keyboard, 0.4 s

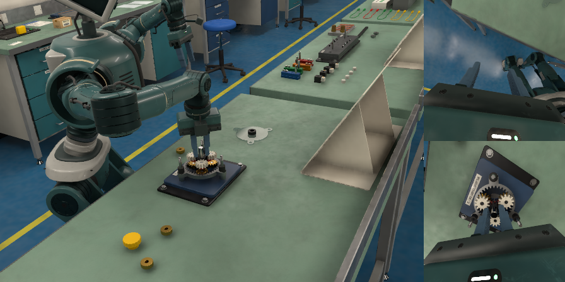R -66 578 1044, -1 99 10, 98 -1 18, 20. L -121 483 1574, 19 98 -8, -38 0 -93, 61. Base. Camera 669, -3 46 89, 100 6 0

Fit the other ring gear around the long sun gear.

R> r10
